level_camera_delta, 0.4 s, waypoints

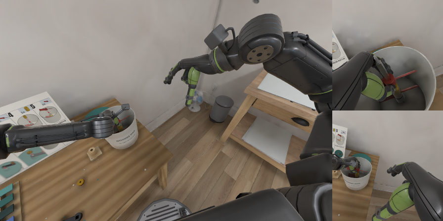R 37 227 311, -38 92 -10, -51 -12 85, 96, tips 15 -12 123, 24 105 124, 6 106 125, -10 40 66, -22 39 59. L -255 477 383, 11 93 35, 70 17 -69, 21, tips 15 -27 124, 23 -63 125, 6 -63 125, -10 -43 56, -22 -42 51. Base. Camera 622, 0 71 70, 100 0 0

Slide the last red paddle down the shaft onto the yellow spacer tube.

R500500500t500500500i499500500r500500500l500500500 L500507499500500500485t500492498i500502500m500504498r500501500l500500500 B500500500
